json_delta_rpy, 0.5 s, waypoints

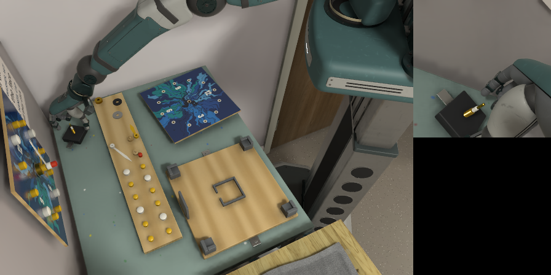R 780 193 39, 0 3 -100, 98 20 0, 48, tips 15 4 124, 15 89 126, 6 44 74. Base. Camera 254 742 840, 12 -59 -80, -98 -19 -1

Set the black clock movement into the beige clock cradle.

{"arm": {"position": {"x": -0.6, "y": 2.2, "z": -17.0}, "rotation": {"roll": 0.0, "pitch": 0.2, "yaw": 0.1}, "grip": 0.40, "thumb": {"thumb_x": 0.1, "thumb_y": 7.3, "thumb_z": 0.0}, "index": {"index_x": 0.0, "index_y": -5.8, "index_z": 0.0}, "middle": {"middle_x": 0.0, "middle_y": 0.0, "middle_z": 1.0}}, "base": {"forward": -0.3, "left": 0.0, "turn_left": 0.0}}
